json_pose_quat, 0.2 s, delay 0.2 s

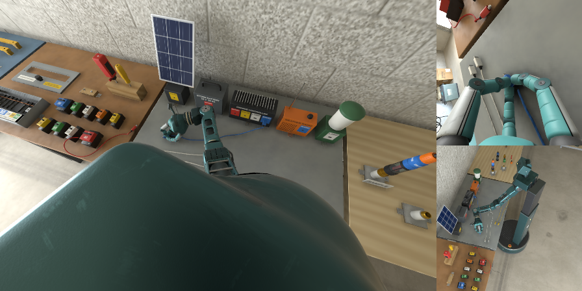R 205 493 17, -54 42 -73, 57 -45 -69, 3, tips 0 -5 147, 10 6 150, -11 6 150. Base. Head 41 64. Camera 76 41 720, 33 29 -90, 66 -75 0
{"arm": {"position": [0.205, 0.493, 0.017], "rotation": [0.331, -0.835, -0.408, 0.162], "gripper": 0.003, "thumb": [0.000, -0.005, 0.147], "index": [0.010, 0.006, 0.150], "middle": [-0.011, 0.006, 0.150]}, "base": [0.000, 0.000, 0.000], "head": [0.723, 1.120]}

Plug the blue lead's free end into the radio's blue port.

{"arm": {"position": [0.205, 0.493, 0.022], "rotation": [0.330, -0.836, -0.408, 0.162], "gripper": 0.000, "thumb": [0.000, -0.004, 0.147], "index": [-0.004, -0.002, 0.141], "middle": [0.004, -0.001, 0.141]}}
